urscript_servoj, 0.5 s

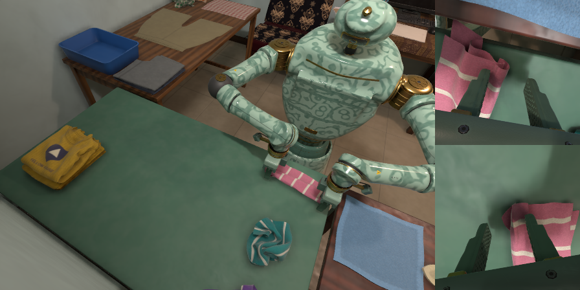R joints 103 27 -93 105 -128 104 135, 504 -84 791, 0 0 -100, -100 -1 0, 44. L joints 97 32 -86 102 118 -111 15, 532 125 790, 0 0 -100, 100 0 0, 44. Torso joints 168. Base. Camera 1053 -38 1541, -57 -29 -77, -49 87 3
servoj([1.7924, 0.4795, -1.6167, 1.8385, -2.2329, 1.8208, 2.3552]) # right
rq_move(154) # right
servoj([1.6994, 0.5613, -1.4924, 1.7742, 2.0557, -1.9369, 0.2644]) # left
rq_move(153) # left
set_torso([0.168])
set_base([0.000, 0.000, 0.0000])

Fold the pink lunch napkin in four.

servoj([1.8765, 0.4830, -1.5792, 1.8499, -2.1776, 1.8954, 2.3233]) # right
servoj([1.8055, 0.5637, -1.4908, 1.7864, 2.1829, -1.9929, 0.3062]) # left
set_base([0.000, 0.000, -0.0006])
